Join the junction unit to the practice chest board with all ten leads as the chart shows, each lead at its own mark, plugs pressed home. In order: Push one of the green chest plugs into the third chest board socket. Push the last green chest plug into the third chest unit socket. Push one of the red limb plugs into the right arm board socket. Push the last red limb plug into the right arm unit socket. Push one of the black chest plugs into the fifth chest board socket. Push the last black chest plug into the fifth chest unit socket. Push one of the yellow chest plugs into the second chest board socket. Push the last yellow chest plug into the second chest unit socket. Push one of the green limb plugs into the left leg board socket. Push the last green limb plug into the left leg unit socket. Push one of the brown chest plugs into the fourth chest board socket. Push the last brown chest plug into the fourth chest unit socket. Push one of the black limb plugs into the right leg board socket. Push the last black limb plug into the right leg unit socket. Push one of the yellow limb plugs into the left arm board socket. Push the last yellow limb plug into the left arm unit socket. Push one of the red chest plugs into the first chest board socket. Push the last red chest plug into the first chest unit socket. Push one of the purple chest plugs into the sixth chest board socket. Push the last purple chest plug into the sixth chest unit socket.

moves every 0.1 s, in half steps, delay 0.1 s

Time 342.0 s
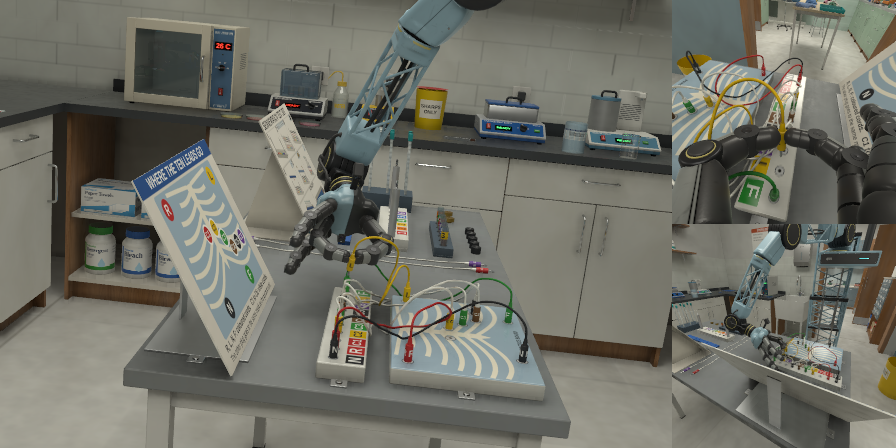C514 R516604593508541409401496489003t500484658i530599674m500510661r470599675e560480614

hold
Rt500518488i500497502m500473480r500498501
R500500500
R498512501
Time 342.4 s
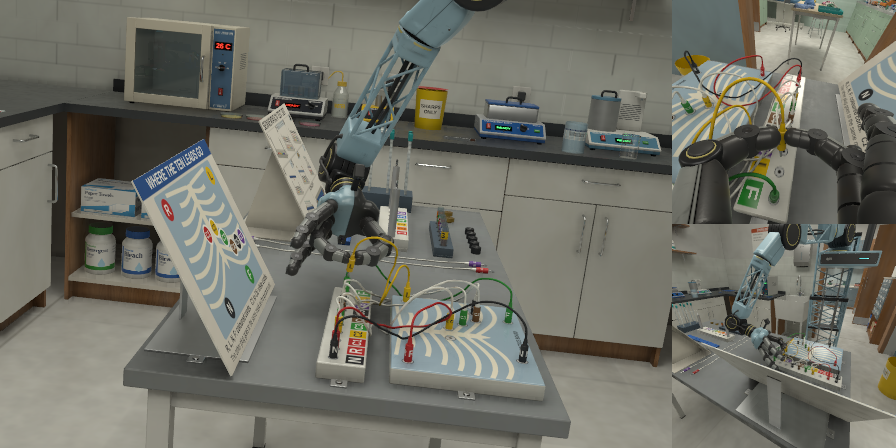C514 R516604592508540409401496490003t500484658i530596676m500510661r470596676e561480614

R497526502
R498540504
R498542507
R499536506i500499500m500471479r500499500
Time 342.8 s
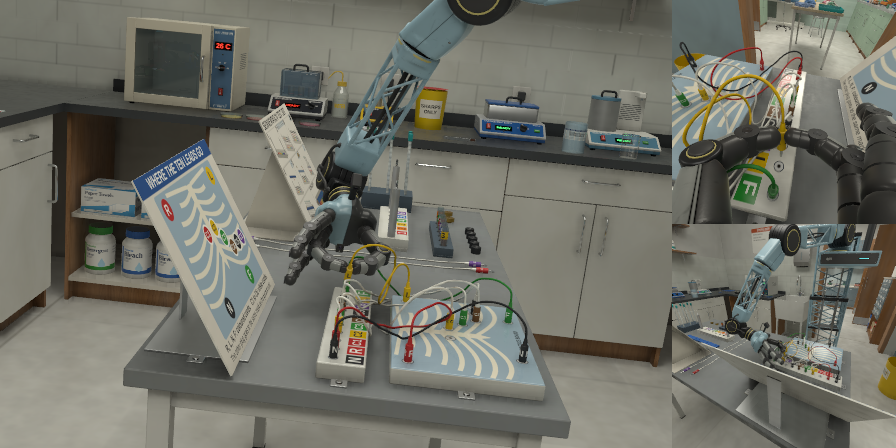C514 R516610593508540409401496489003t500484658i530596676m500510661r470596676e562486614

R500522503
R500514500
R502512499
R501512502
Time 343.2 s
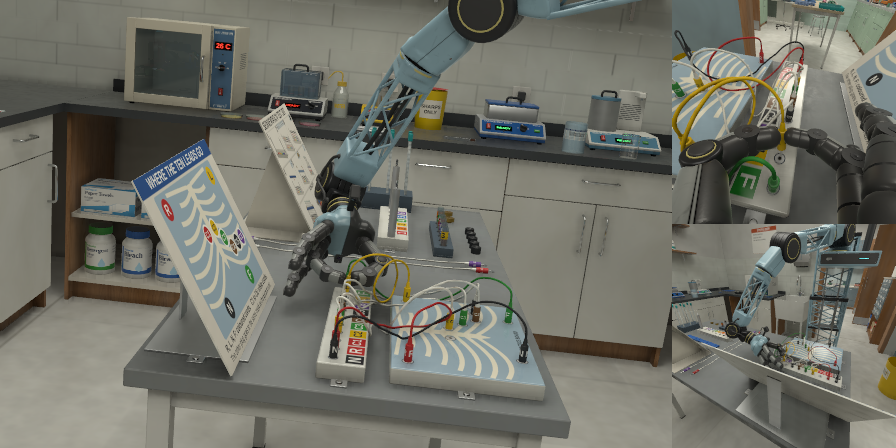C514 R516614593508540409401496489003t500484658i530594676m500510661r470595676e564493614

R501508504
R499506506
R499506508
R498506514
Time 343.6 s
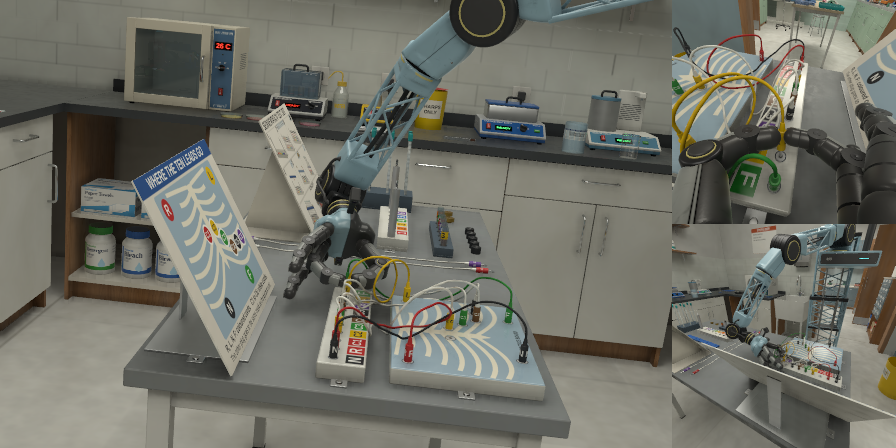C514 R516615594508540409401496490002t500484658i530594676m500510661r470595676e564494614

R497506517
R499506518
R499504518t500519488m500471478
R499506518
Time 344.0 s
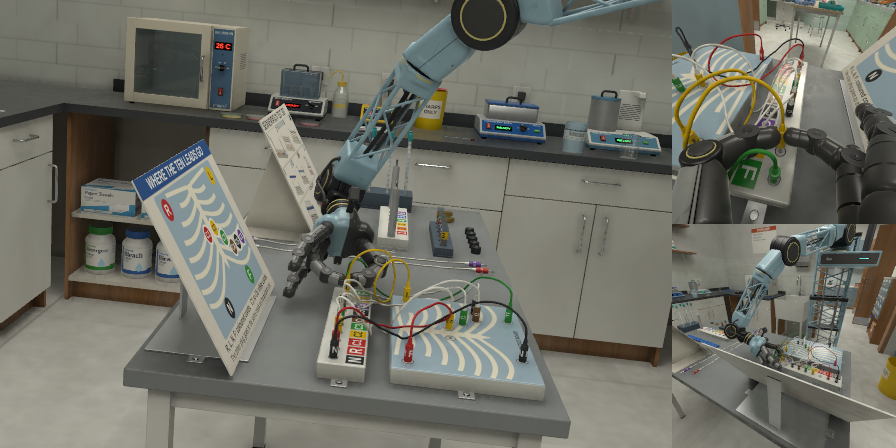C514 R515615596508540409401496490002t500484659i530594676m500509662r470595676e565496615

R497506517
R499506513
hold
hold
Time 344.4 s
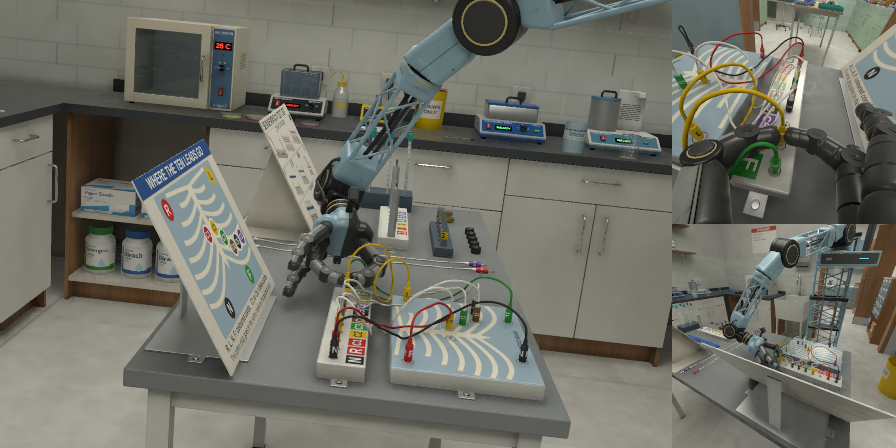C514 R515616598508540409401496490002t500484659i530594676m500510662r470595676e566498616

hold
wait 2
R498502501
R499502496
R499504496
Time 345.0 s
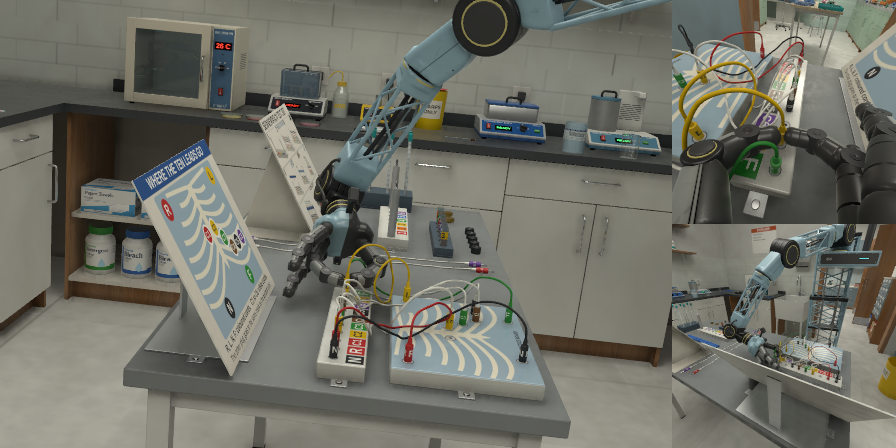C514 R515616598508540409401496490002t500484659i530594676m500510662r470595676e566498616

R499506498
R498508501
R497510502
R498512504
